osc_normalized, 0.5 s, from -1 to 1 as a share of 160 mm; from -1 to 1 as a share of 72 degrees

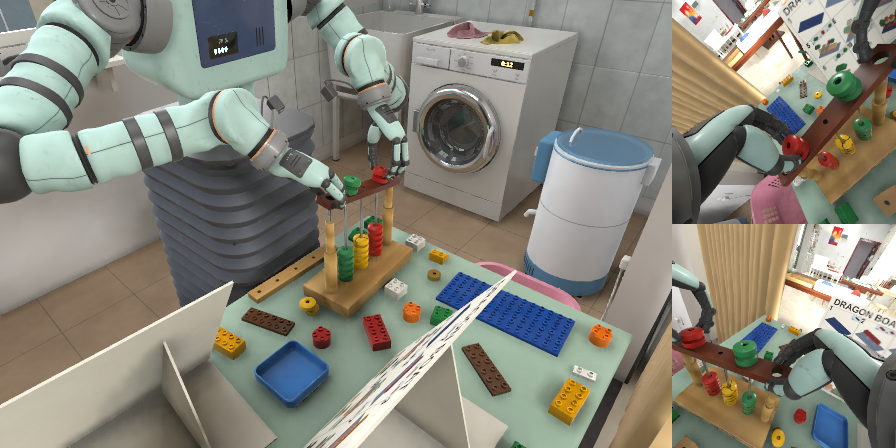R 404 -108 950, -2 50 -86, 100 3 0, 22, tips 14 21 105, 20 54 105, 6 57 105. L 400 45 940, -10 -10 -99, -99 4 10, 25, tips 12 -22 104, 20 -60 105, 6 -58 105. Base. Camera 832 -581 1320, -55 63 -55, 76 65 -3

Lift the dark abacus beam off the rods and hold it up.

[0.000, 0.000, 0.000, 0.000, 0.000, 0.000, 0.81, 0.000, 0.000, 0.000, 0.000, 0.000, 0.000, 0.000, 0.000, 0.000, 0.000, 0.000, 0.000, 0.000, 0.000, 0.000, -0.01, -0.007, 0.069, 0.001, 0.002, -0.070, 0.000, 0.000, -0.069, 0.000, 0.000, 0.000, 0.000]
